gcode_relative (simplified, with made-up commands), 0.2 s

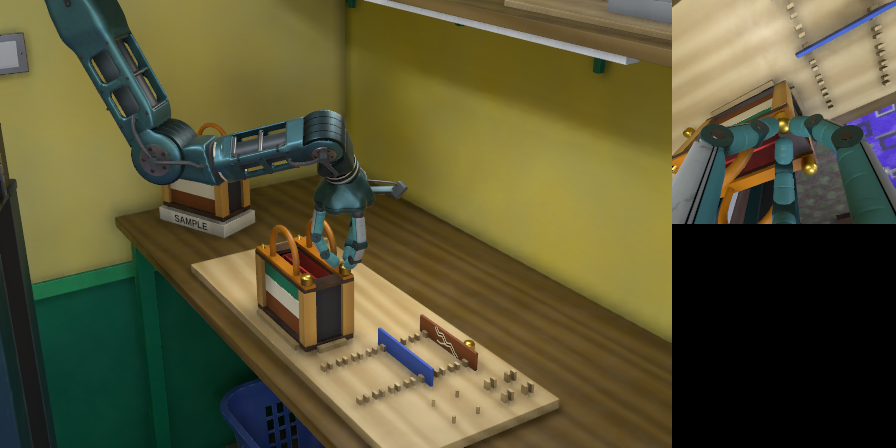R 498 -82 177, -1 -1 -100, -55 -84 1, 13, tips 0 -15 152, 13 7 153, -13 8 153. Base. Camera 332 -1420 813, 10 91 -39, 99 -12 -1

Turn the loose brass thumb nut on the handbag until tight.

G91 G1 X0.3 Y0.5 Z-4.5 A0.3 B-0.3 C24.5 S13.2
